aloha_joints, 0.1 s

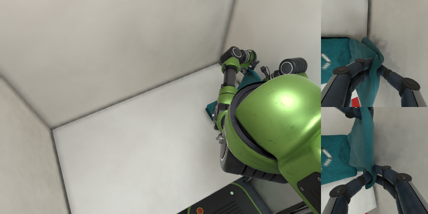R joints 12 -15 133 16 -104 78, 410 -316 260, 29 -46 -84, -8 -89 46, 0, tips 0 -11 145, 12 5 147, -12 5 147. L joints -39 35 59 61 -56 110, 544 -318 260, 0 -48 -88, 0 -88 48, 2, tips 0 11 144, 12 -9 146, -12 -8 147. Torso joints 781. Base. Camera -2 446 1107, 53 -23 -82, -44 -90 -4
[-0.674, 0.614, 1.023, 1.065, -0.983, 1.920, 0.01, 0.000, 0.011, 0.144, 0.012, -0.009, 0.146, -0.012, -0.008, 0.147, 0.208, -0.254, 2.322, 0.282, -1.817, 1.369, 0.00, 0.000, -0.011, 0.145, 0.012, 0.005, 0.147, -0.012, 0.005, 0.147, 0.781, 0.000, 0.000, 0.000]

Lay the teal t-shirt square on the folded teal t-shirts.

[-0.649, 0.577, 1.030, 1.122, -0.982, 1.856, 0.00, 0.000, -0.020, 0.125, 0.012, 0.017, 0.132, -0.012, 0.019, 0.131, 0.127, -0.264, 2.285, 0.227, -1.778, 1.420, 0.00, 0.000, 0.023, 0.123, 0.012, -0.023, 0.130, -0.012, -0.022, 0.131, 0.781, 0.000, 0.000, 0.000]
